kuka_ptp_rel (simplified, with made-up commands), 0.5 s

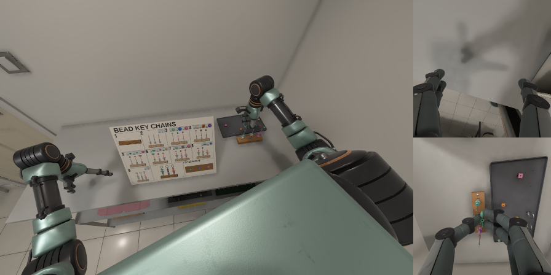R joints 13 45 103 47 -111 26, 452 -436 929, 0 0 -100, 96 -29 0, 3, tips 0 -10 145, 12 10 147, -12 9 147. L joints 23 17 90 17 -113 90, 522 340 876, 0 0 -100, 0 -100 0, 126, tips 0 75 145, 12 -74 147, -12 -74 147. Torso joints 734. Base. Camera 119 -33 1486, 52 -26 -81, -44 -90 0

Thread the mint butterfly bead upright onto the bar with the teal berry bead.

R: PTP_REL {A1 -2.54, A2 -0.50, A3 2.41, A4 -0.32, A5 0.76, A6 1.64}
R: GRIP(0.5)
L: PTP_REL {A1 0.04, A2 -0.03, A3 -0.06, A4 -0.05, A5 0.01, A6 -0.02}
